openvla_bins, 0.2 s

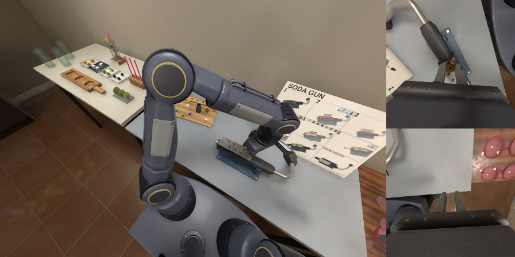R 513 294 326, 0 58 81, 84 44 -32, 20. L 241 104 534, 0 59 81, -92 32 -23, 22. Base. Head 33 54. Camera 620, 0 -58 -81

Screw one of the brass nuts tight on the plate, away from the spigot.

128 128 128 128 128 128 47 128 128 128 128 177 197 0 128 128 128 128 128
